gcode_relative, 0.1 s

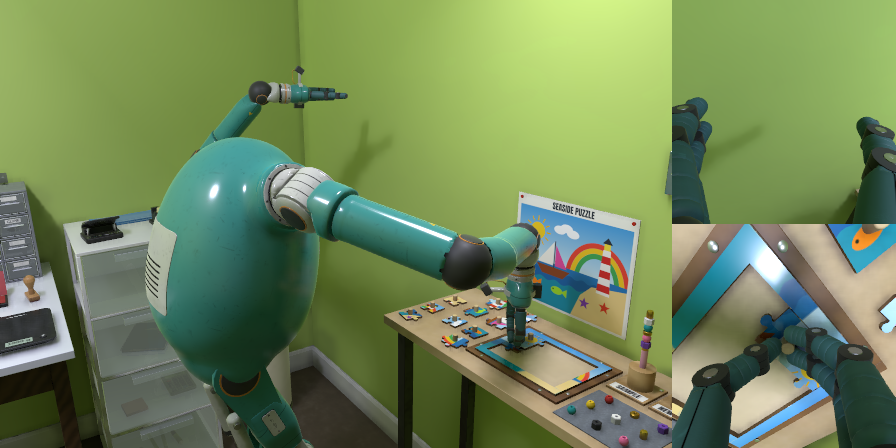R 466 -402 28, 1 -1 -100, 64 77 0, 2, tips 0 -10 146, 12 8 146, -12 10 147. L 451 349 534, 96 -27 -7, -27 -96 2, 126, tips 0 75 145, 12 -74 147, -12 -74 147. Base. Camera -451 -1201 650, 48 83 -28, 86 -50 -3

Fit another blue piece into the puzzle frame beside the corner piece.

T1 G91 G1 X0.0 Y0.0 Z0.0 A0.0 B0.0 C0.0 S9.1
T1 M100 (thumb) 0.0 -2.3 0.1
T1 M100 (index) 0.0 2.0 0.0
T1 M100 (middle) 0.0 2.1 0.0
